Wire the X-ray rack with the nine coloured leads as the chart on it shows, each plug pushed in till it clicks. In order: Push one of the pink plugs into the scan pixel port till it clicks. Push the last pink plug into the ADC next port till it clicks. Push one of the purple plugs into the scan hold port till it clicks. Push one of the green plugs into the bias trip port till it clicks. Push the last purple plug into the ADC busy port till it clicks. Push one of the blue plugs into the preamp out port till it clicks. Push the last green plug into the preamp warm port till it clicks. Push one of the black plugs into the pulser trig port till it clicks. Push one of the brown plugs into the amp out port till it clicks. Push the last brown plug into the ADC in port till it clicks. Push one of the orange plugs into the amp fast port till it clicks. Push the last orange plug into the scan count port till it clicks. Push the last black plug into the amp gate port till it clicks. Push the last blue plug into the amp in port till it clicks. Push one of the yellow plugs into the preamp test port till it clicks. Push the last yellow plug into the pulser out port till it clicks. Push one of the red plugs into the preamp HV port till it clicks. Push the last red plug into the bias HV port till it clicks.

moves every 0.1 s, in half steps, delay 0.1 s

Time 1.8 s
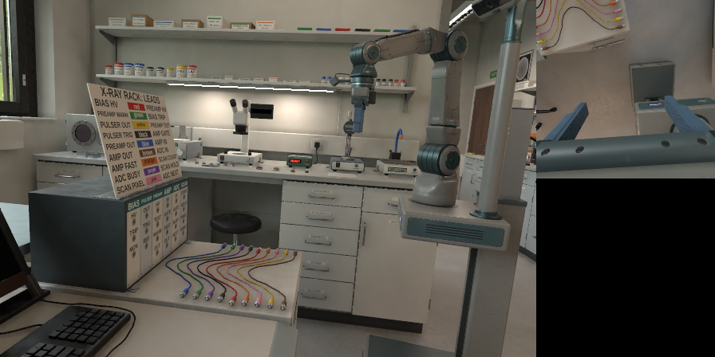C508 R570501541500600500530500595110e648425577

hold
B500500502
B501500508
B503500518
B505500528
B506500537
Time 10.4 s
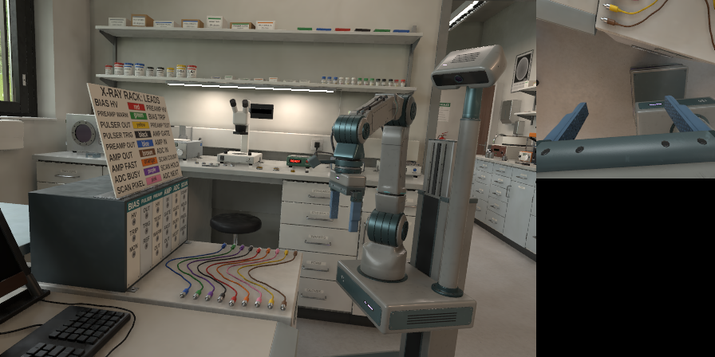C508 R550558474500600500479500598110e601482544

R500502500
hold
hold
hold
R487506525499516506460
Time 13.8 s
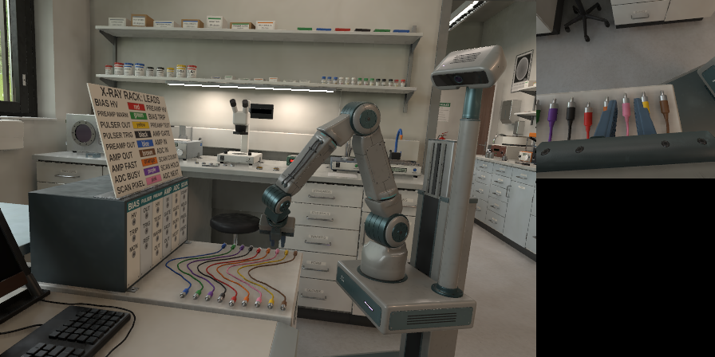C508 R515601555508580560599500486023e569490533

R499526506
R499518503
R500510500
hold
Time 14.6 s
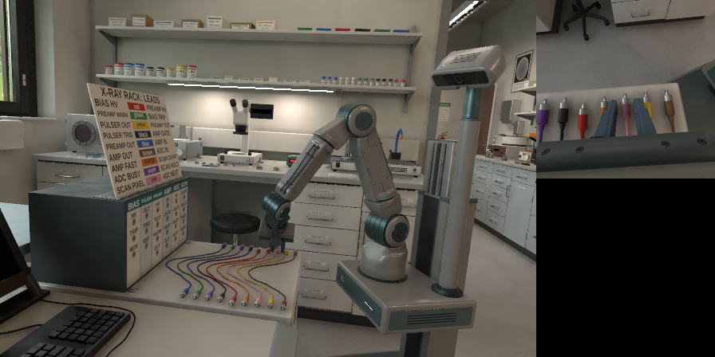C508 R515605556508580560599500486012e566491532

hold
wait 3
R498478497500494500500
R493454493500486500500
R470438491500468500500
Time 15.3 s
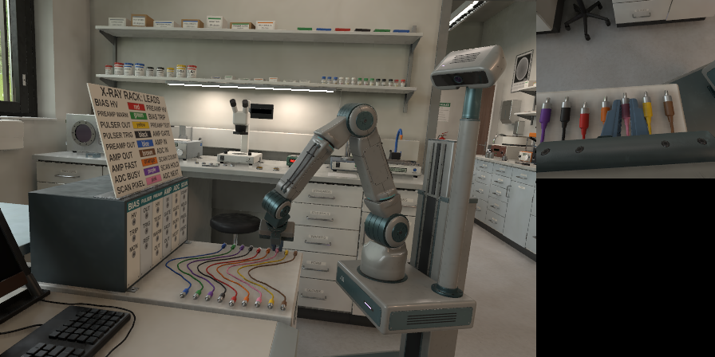C508 R514601555506580560600500490011e569489533

R443440494500450500500
R419452500500438500500
R407466508501434502500
R399476510501434502500
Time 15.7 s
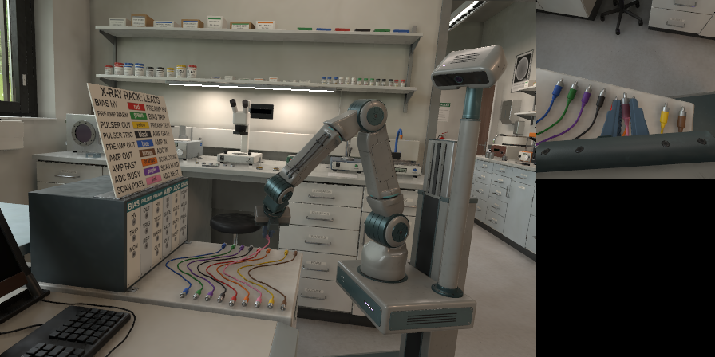C508 R497591555479580556594500534011e575487537

R399480510501434502500
R399480510501434502500
R398480512501432502500
R398480512500432500500
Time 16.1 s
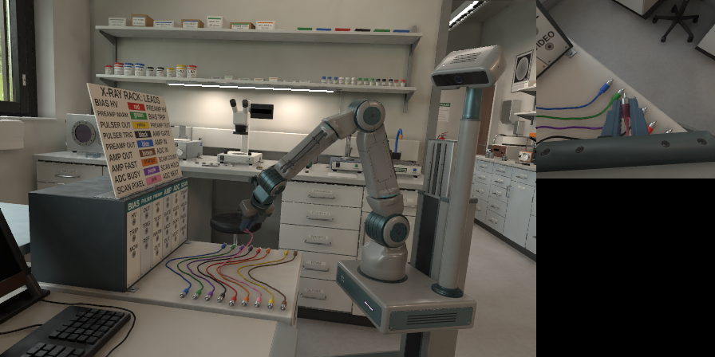C508 R480587557459580544573500568011e574487540

R399482510500434500500
R401484509500436500500
R406486509498438501500
R407490511498444501500
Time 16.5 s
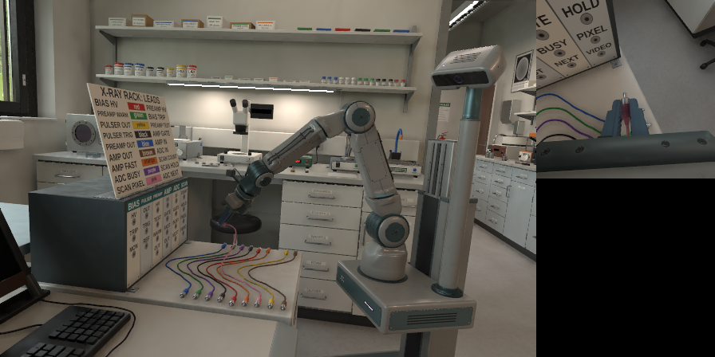C508 R460584559444580522536499593011e567489547

R408496512499450503500
R420506509499468503500
R439514509498486501500
R465512501
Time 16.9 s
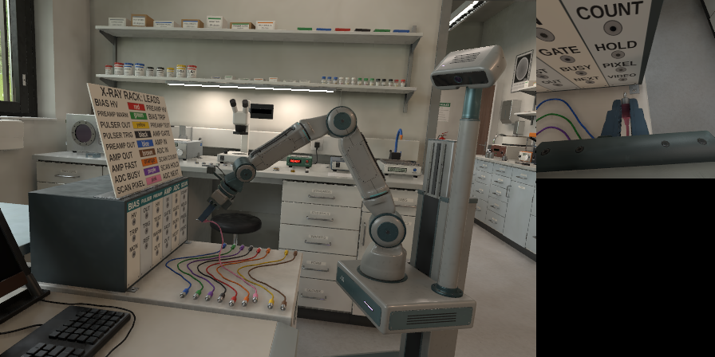C508 R444585562440579508513500599011e557495558

hold
hold
hold
R500502500
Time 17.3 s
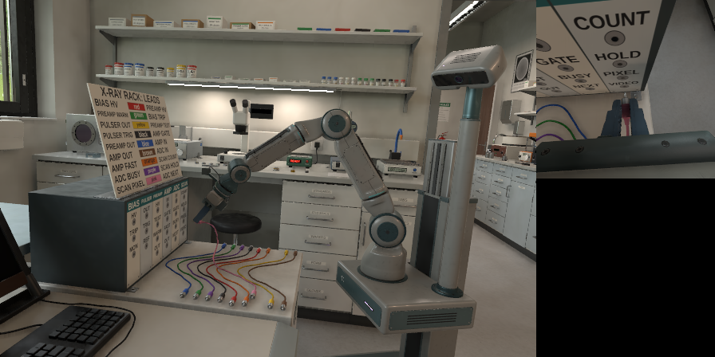C508 R442586562440579508513500599011e555496559

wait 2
R486500500
R469502501
R465504501
R477500501
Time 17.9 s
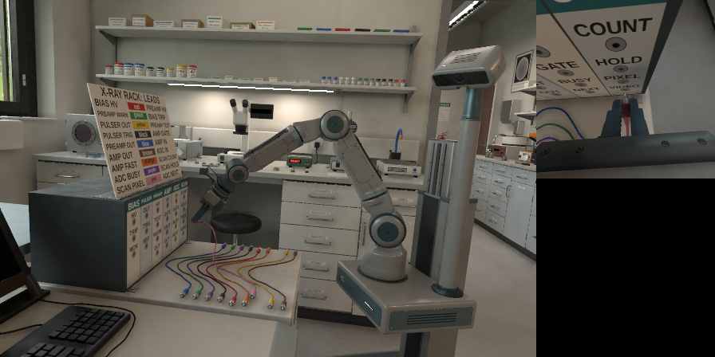C508 R439586562440580508513500599011e551498559

R485498503
R487498502
R483500504
R481500503
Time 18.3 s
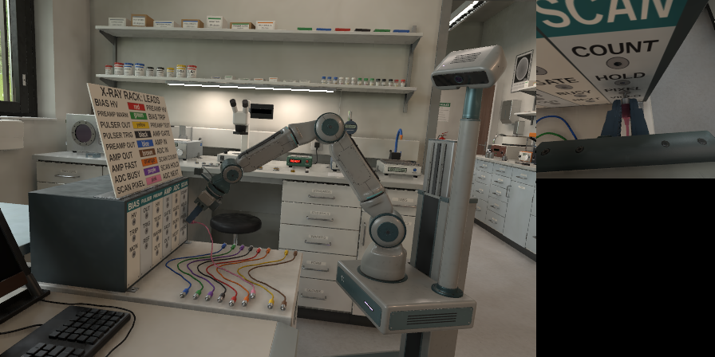C508 R436586562440580508513500599012e549500560

R476500504
R472500504
R476500504
hold
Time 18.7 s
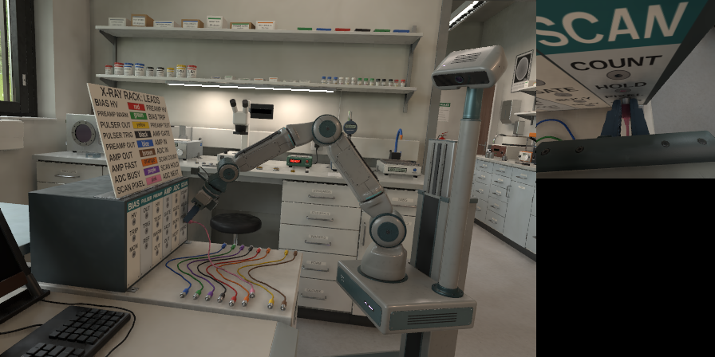C508 R434586563442581508514500599012e547501561

R479500504
hold
hold
R491500504
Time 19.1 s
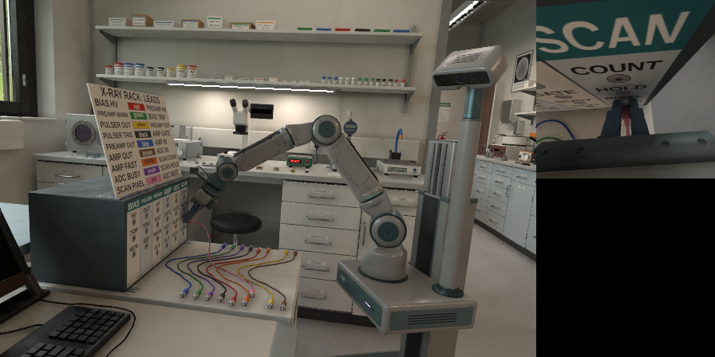C508 R433586563442581508514500599012e547501561

R497500502500500507515
R498500501
hold
R499502506
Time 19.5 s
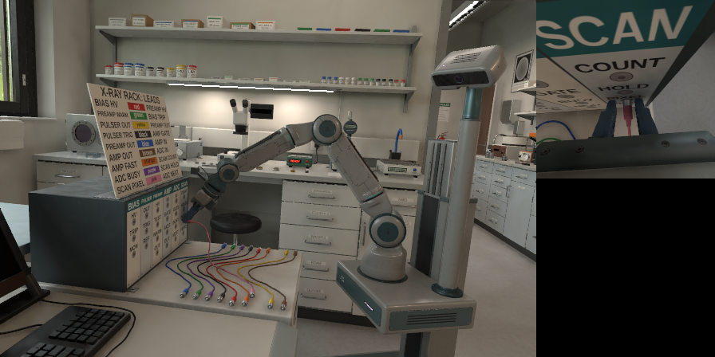C508 R433586562440579508513501599026e548501560

R503498505
R520484501501498497500
R541468490501494494500
R561460465499480496500
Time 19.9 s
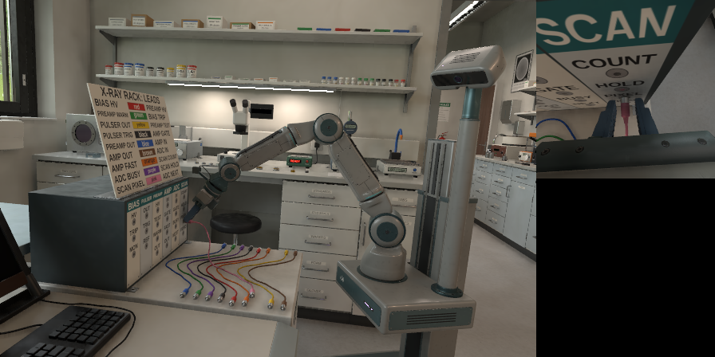C508 R438582561441581507511500599027e552498561

R572470442499464498500
R575488420500452500500
R575502406501448502500e548484533
R569514398501446502500
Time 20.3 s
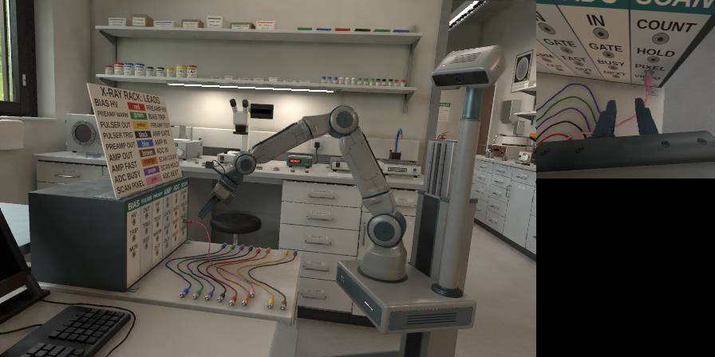C508 R453580545442580488479500598027e564492565

R569516398500446500500
R568516396498444501500
R568516396498444501500
R568516399498446501500
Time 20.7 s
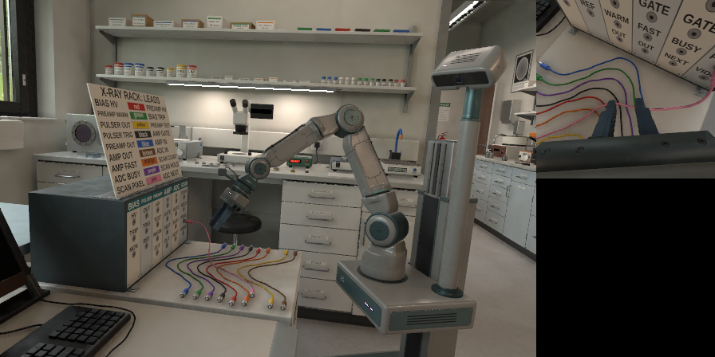C508 R465582527448580469448499586027e567493573

R568516396499446498500
R569516398499446498500
R568516399497446499500
R567516397498446501500
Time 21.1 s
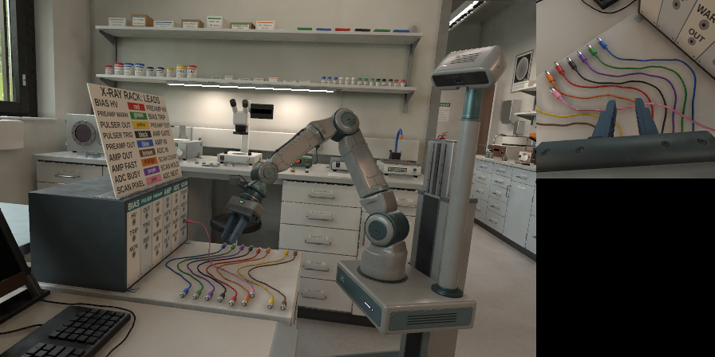C508 R480586503465579450418500557027e563497579

R568516399498446501500
R568518399497446499500
R566522403497448499500
R553534413497452499500
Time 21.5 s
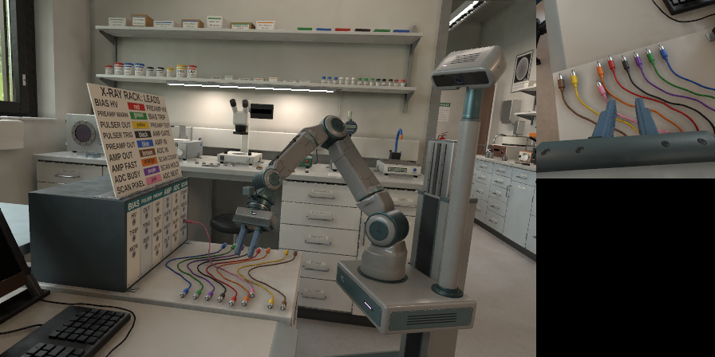C508 R493590483485579440403500524027e552504581

R542544430500460500500e428554492
R523550459500476500500e444544491
R510546479500490500500e465528490
R501530494e484512494
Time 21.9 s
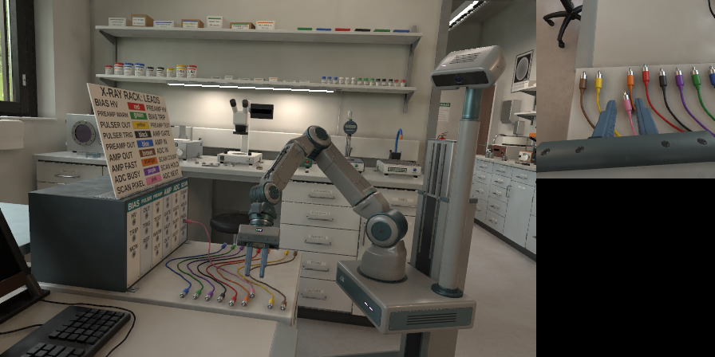C508 R497598475494579438400500509027e540513579

Re494504499
hold
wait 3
R500508507502494499495
R500518514503486501500
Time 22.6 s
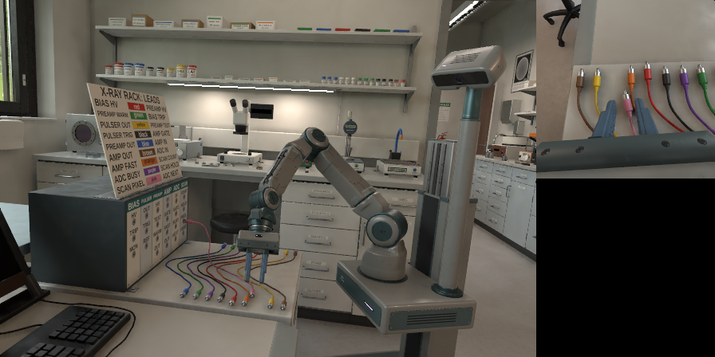C508 R497600476495579439400500508021e539514579

R496522517504482499500
R499520513504484499500
R499516506504490499500
R501512502
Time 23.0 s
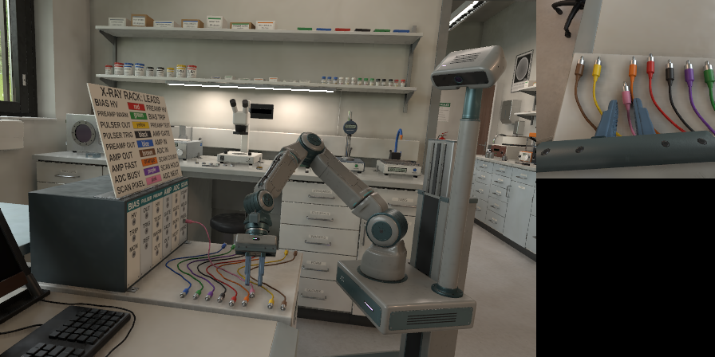C508 R497604478502580441400500497022e536519581

hold
R501502497
R500500488
R500500481
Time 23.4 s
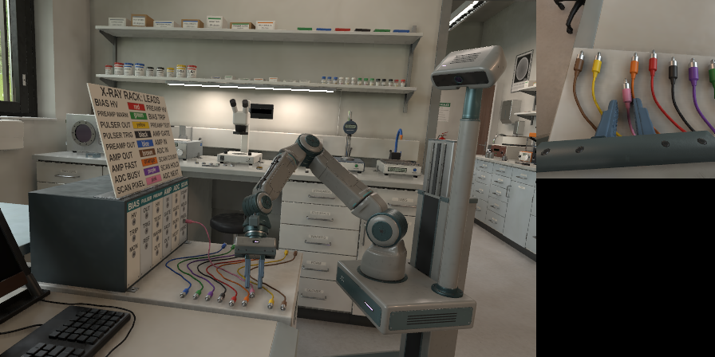C508 R497605478502581441400500497022e535519580

R500498478
R501498480
R500500486
R499500491
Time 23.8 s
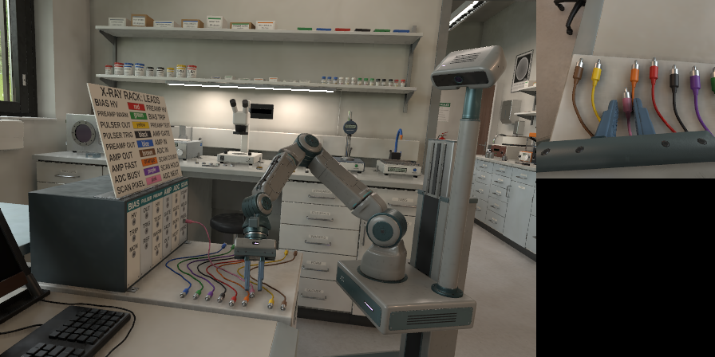C508 R497605474502581441400500497022e534519577

hold
hold
R500500500
R500500500500500500478
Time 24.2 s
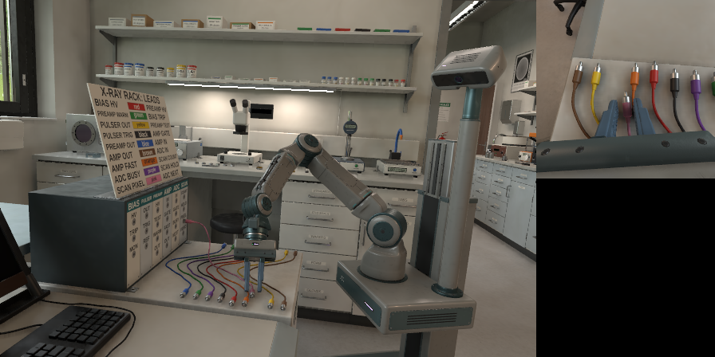C508 R497605473502581441400500497022e534519576

hold
hold
hold
hold
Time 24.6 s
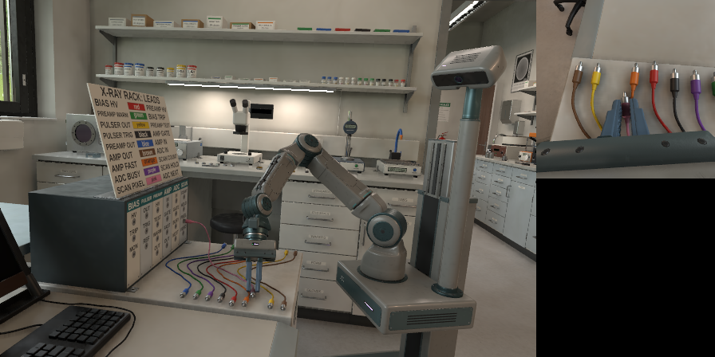C508 R497605473502581441400500497012e534519576

hold
R500478507500504500500
R496456517500512500500
R481442536498530501500
R460446557498546501500
R440460577498558501500
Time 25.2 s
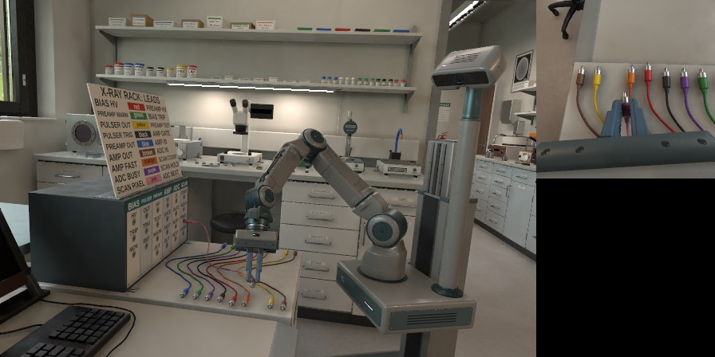C508 R493595480491580441401500515012e543510579

R428476587500562500500
R421488592499566498500
R420492593498566501500
R420492593498566501500
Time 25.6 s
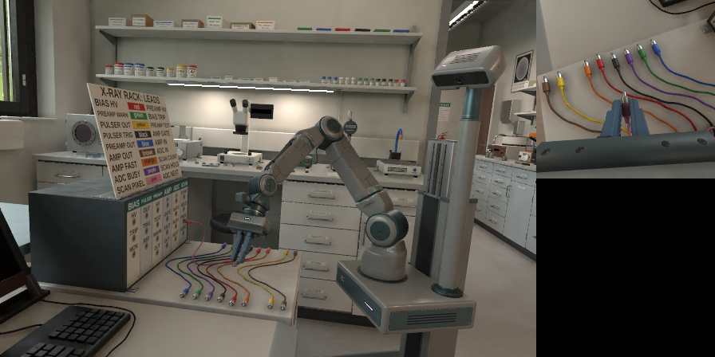C508 R480592495470580448415501552012e555500576

R420492593499566503500
R420492593501568502500
R420492593501568502500
R420490593500566500500
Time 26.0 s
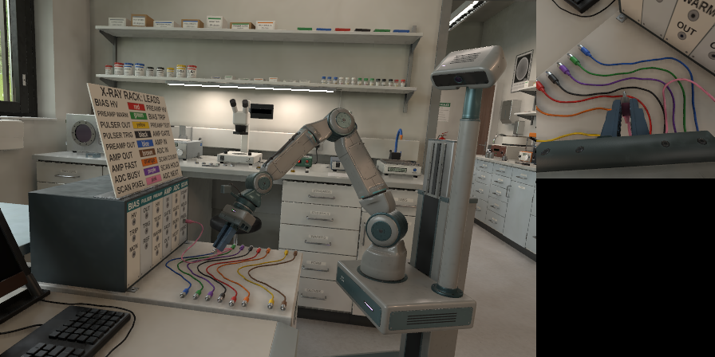C508 R462590517447580470452500588012e560494563

R421490594498566501500
R420492593501568502500
R420496590501566502500
R425508580501556502500
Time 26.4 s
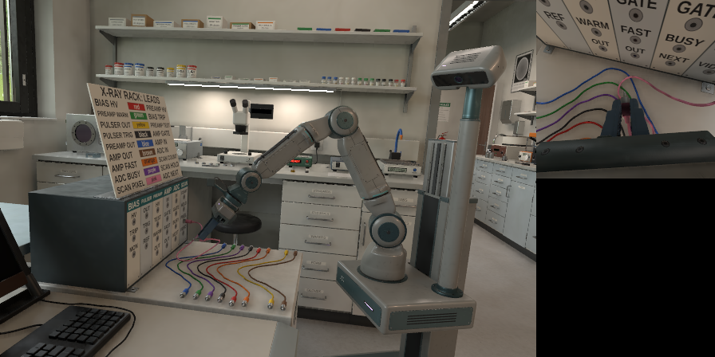C508 R448589533439579493490501599012e556495548

R437524567501544502500
R454538539503524501500
R470542517
R487530506
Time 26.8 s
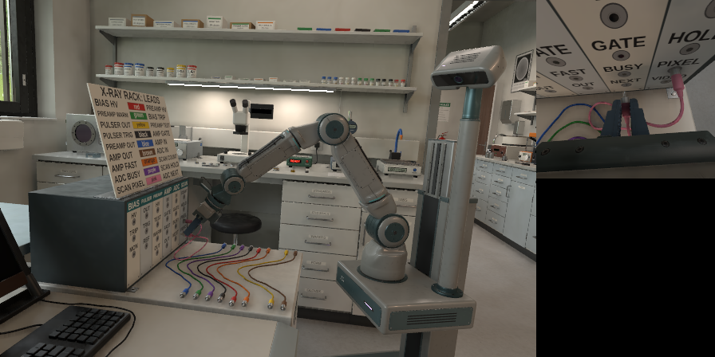C508 R436595545439579509515500599012e547501541

R496514501500500500500
hold
hold
R493502500
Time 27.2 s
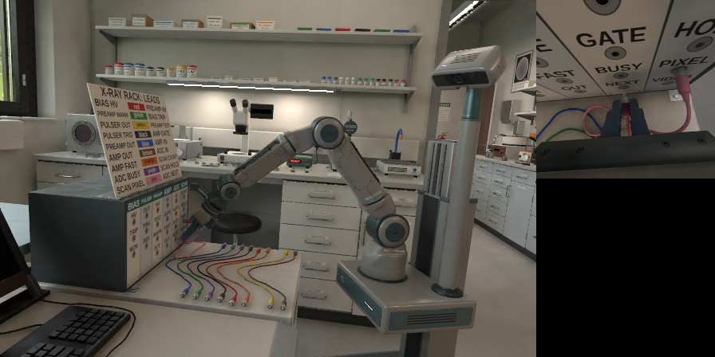C508 R436596545439579509516500599012e546502541

R487500502
R484500501
R484498501
R482500502
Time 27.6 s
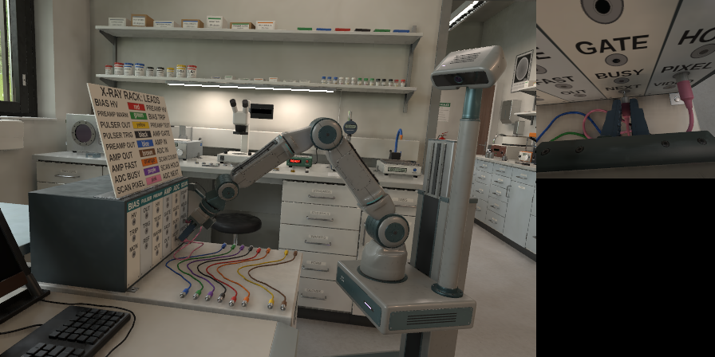C508 R434596545440579509516500599012e544503541

R476500504
R472498504
R466498506
R468498506
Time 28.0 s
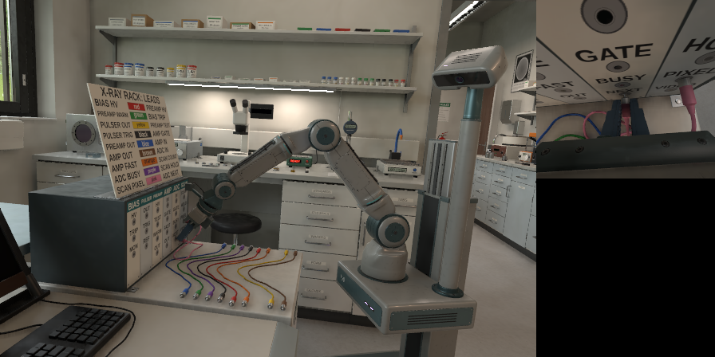C508 R432597545441580509515500599013e542505543

R476500506
hold
hold
R480500506
R477500505
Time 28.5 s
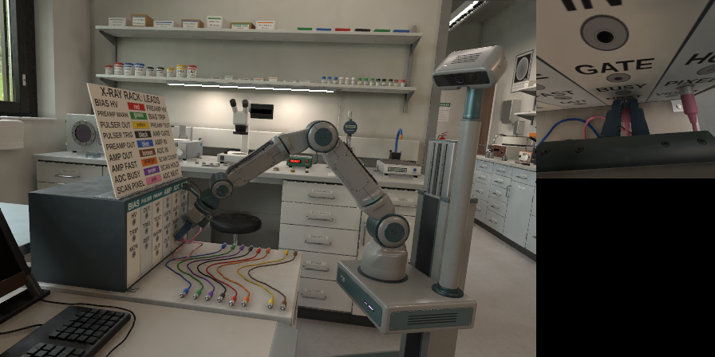C508 R431596546441580509515500599012e541505543

hold
R474500505
hold
hold
R473500506
R471500507
R468500506
R467500507
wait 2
R464500507
R462500508
hold
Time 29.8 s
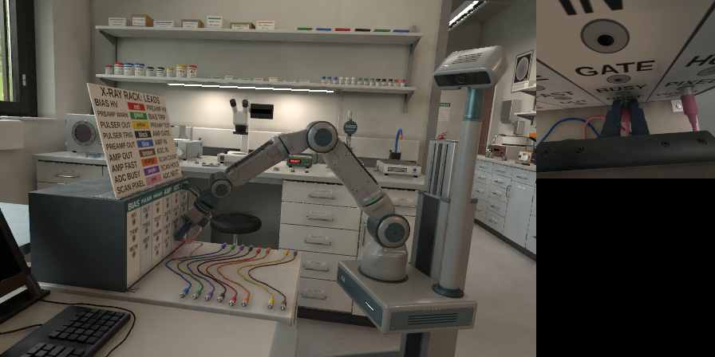C508 R431596546442581509515500599012e541506544

R459500507
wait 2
R482500505
R502500503
R514500500
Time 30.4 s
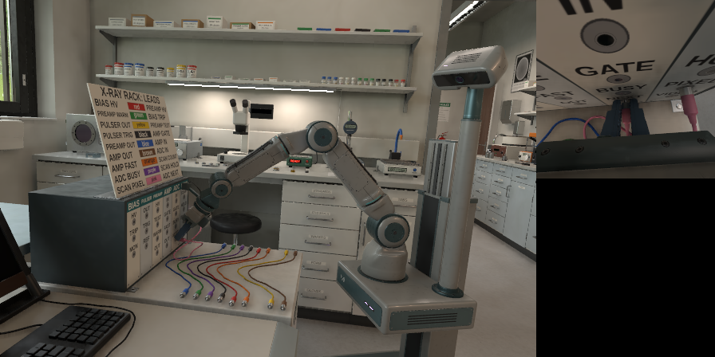C508 R431596546439579509515501599012e542505543

R521498499
R528488499
R529476498
R513462498
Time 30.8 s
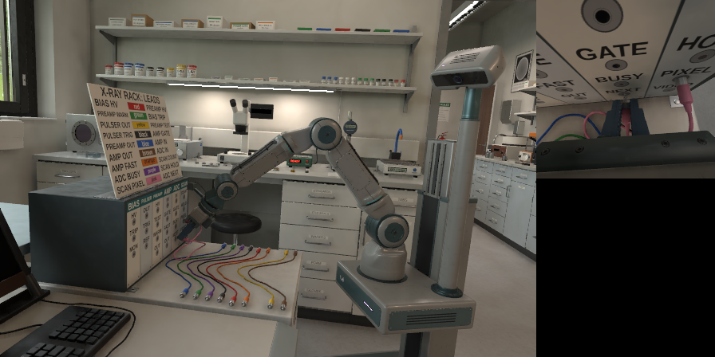C508 R435593546439579509516500599012e546502541

R501464497
R493474500
R491490504
R491512504
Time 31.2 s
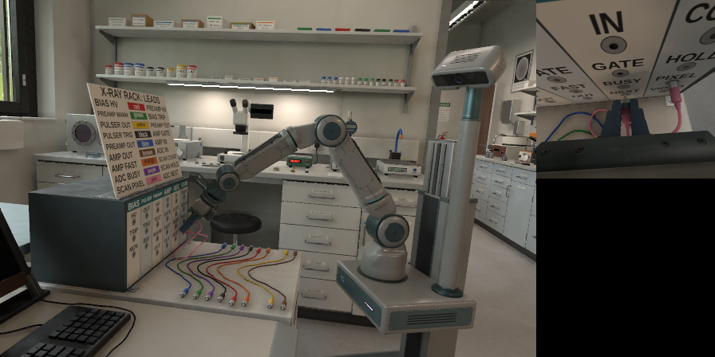C508 R434589545439579509516500599012e548500542

R496528501
R499538498
R502536499
R501524502
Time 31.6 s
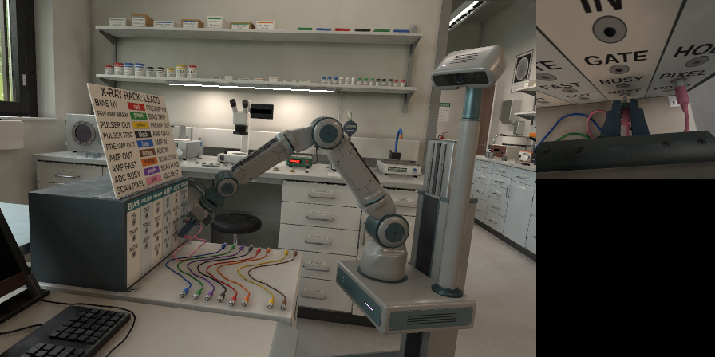C508 R434596545439579509515500599012e545503541

hold
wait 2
R498500501
hold
R496500501499500496500
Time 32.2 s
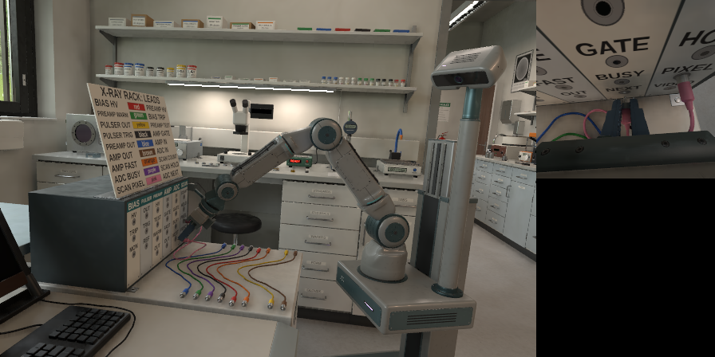C508 R434596546439579509515500599012e544503541

R494498502500500493500
R489498502
R488498500
R484498501
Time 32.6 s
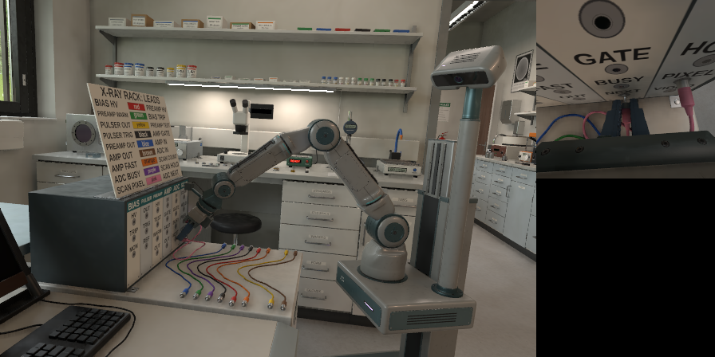C508 R432596546442581509515500599012e542504543

R479498501
R475500502
R472500504499500503500
R473500506
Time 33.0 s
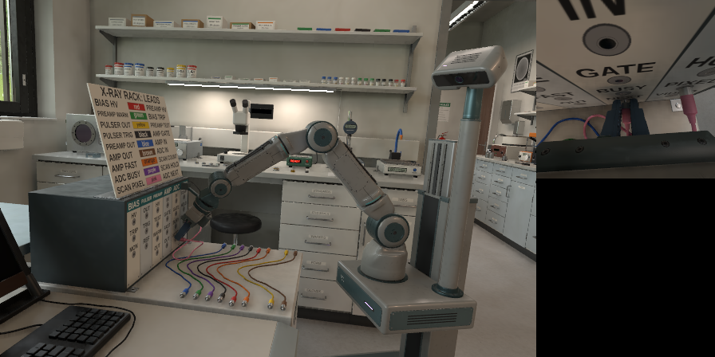C508 R431596546443582509515499599012e541506544

hold
hold
R470500505
hold
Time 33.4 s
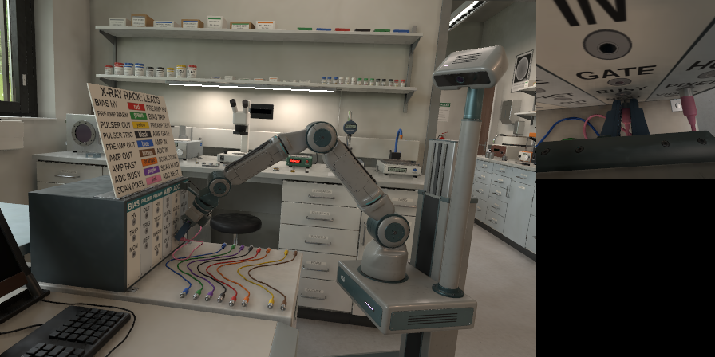C508 R431596546445583509515500599012e540506544

R466500506
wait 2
R461500506
hold
R459500507
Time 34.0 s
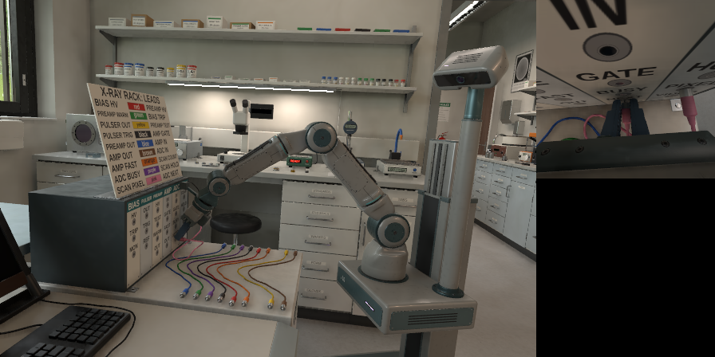C508 R431596546445583509515500599012e540506544

R457500507
hold
hold
R482500505
R504500499
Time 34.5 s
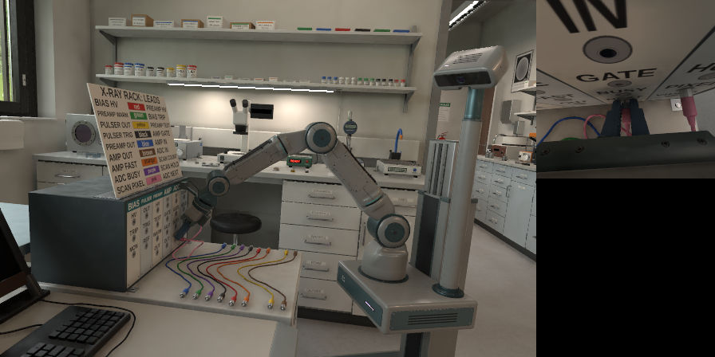C508 R431596546445583509515500599012e540506544

R516500499
R521500499
R521500499
hold
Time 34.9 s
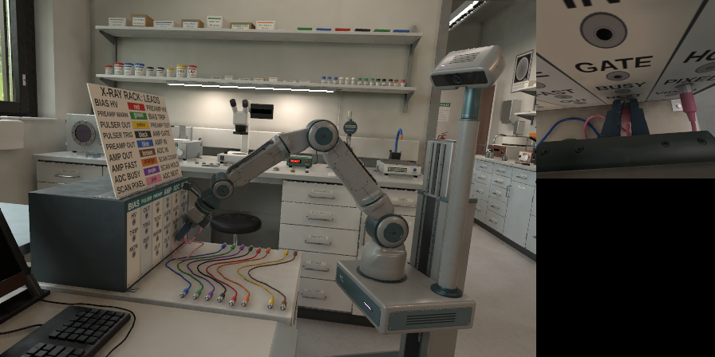C508 R433596546441580509515500599012e543503542

hold
R499500498
hold
R502506499
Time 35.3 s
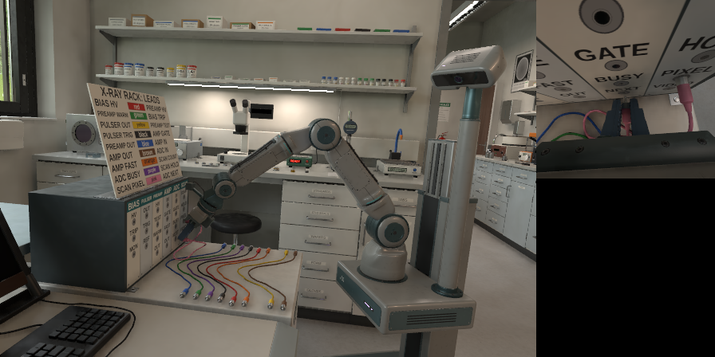C508 R434596545442581509516500599012e544503542

R504518502
R506530501
R504538502
R500534500
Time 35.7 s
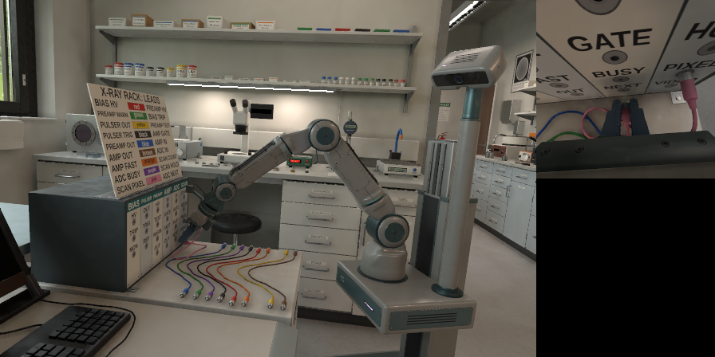C508 R434600545442581509516500599012e542505541

R500526500
R500516500500500500510
hold
hold
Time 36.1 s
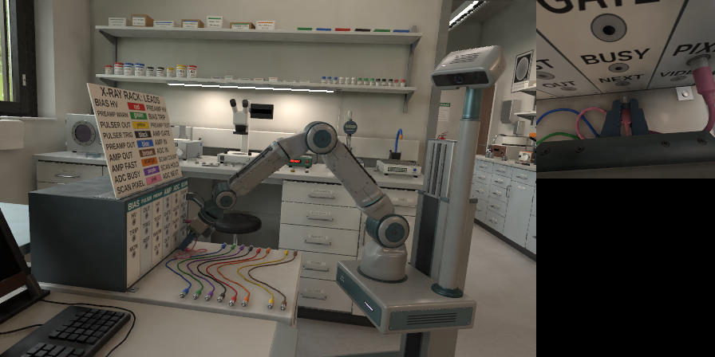C508 R434605545442581509516500599022e541506540

R501500502
R503500501501500502500
R507502500501500504500
R511502498502500506500
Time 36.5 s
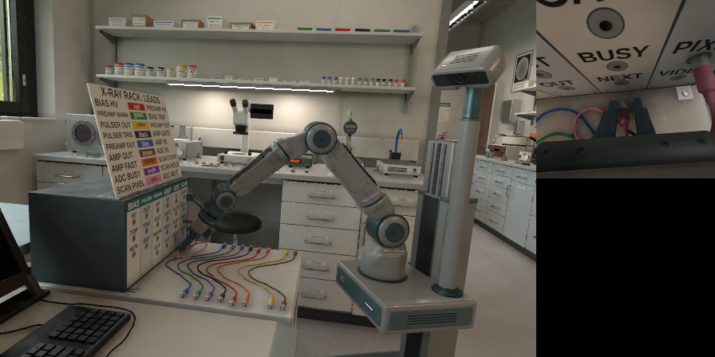C508 R435605546441580509516500599022e541506539

R513502498501500504500
R512502497
hold
hold
